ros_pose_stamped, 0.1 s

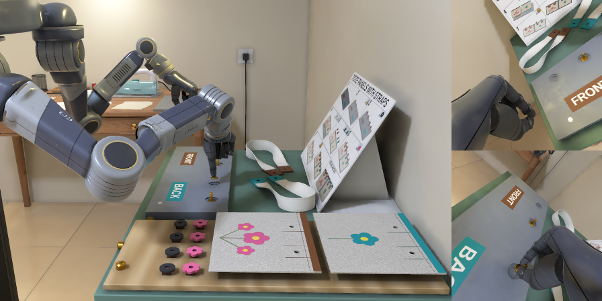R 481 124 54, 0 5 -100, 0 100 5, 0, tips 15 38 124, 16 54 126, 6 45 63, -10 43 56, -22 42 51. L 372 441 128, 0 0 -100, -100 0 0, 0, tips 12 -39 123, 19 -48 125, 7 -44 68, -10 -42 61, -22 -40 55. Base. Camera 567 -1020 473, -5 95 -30, 100 4 -1
right_pose: {position: {x: 0.4809, y: 0.1237, z: 0.0545}, orientation: {x: 0.000, y: -1.000, z: -0.026, w: 0.001}}
right_gripper: {position: 0.0000}
right_thumb: {thumb_x: 0.0148, thumb_y: 0.0375, thumb_z: 0.1241}
right_index: {index_x: 0.0163, index_y: 0.0535, index_z: 0.1255}
right_middle: {middle_x: 0.0065, middle_y: 0.0452, middle_z: 0.0626}
right_ring: {ring_x: -0.0100, ring_y: 0.0433, ring_z: 0.0558}
right_little: {little_x: -0.0216, little_y: 0.0417, little_z: 0.0508}
left_pose: {position: {x: 0.3719, y: 0.4412, z: 0.1284}, orientation: {x: -0.708, y: 0.706, z: -0.001, w: 0.000}}
left_gripper: {position: 0.0000}
left_thumb: {thumb_x: 0.0121, thumb_y: -0.0390, thumb_z: 0.1228}
left_index: {index_x: 0.0194, index_y: -0.0482, index_z: 0.1248}
left_middle: {middle_x: 0.0065, middle_y: -0.0436, middle_z: 0.0679}
left_ring: {ring_x: -0.0100, ring_y: -0.0415, ring_z: 0.0609}
left_little: {little_x: -0.0217, little_y: -0.0396, little_z: 0.0549}
base: {forward: 0.0000, left: 0.0000, turn_left: 0.000}

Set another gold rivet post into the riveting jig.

right_pose: {position: {x: 0.4805, y: 0.1230, z: 0.0524}, orientation: {x: -0.001, y: -1.000, z: -0.030, w: -0.002}}
right_thumb: {thumb_x: 0.0167, thumb_y: 0.0481, thumb_z: 0.1209}
right_index: {index_x: 0.0180, index_y: 0.0419, index_z: 0.1213}
right_middle: {middle_x: 0.0065, middle_y: 0.0444, middle_z: 0.0630}
right_ring: {ring_x: -0.0102, ring_y: 0.0430, ring_z: 0.0557}
right_little: {little_x: -0.0209, little_y: 0.0408, little_z: 0.0516}
left_pose: {position: {x: 0.3720, y: 0.4418, z: 0.1281}, orientation: {x: -0.708, y: 0.706, z: -0.001, w: 0.000}}
left_thumb: {thumb_x: 0.0139, thumb_y: -0.0429, thumb_z: 0.1217}
left_index: {index_x: 0.0199, index_y: -0.0504, index_z: 0.1248}
left_middle: {middle_x: 0.0065, middle_y: -0.0437, middle_z: 0.0683}
left_ring: {ring_x: -0.0101, ring_y: -0.0411, ring_z: 0.0613}
left_little: {little_x: -0.0212, little_y: -0.0399, little_z: 0.0554}
base: {forward: -0.0001, left: 0.0001, turn_left: 0.000}
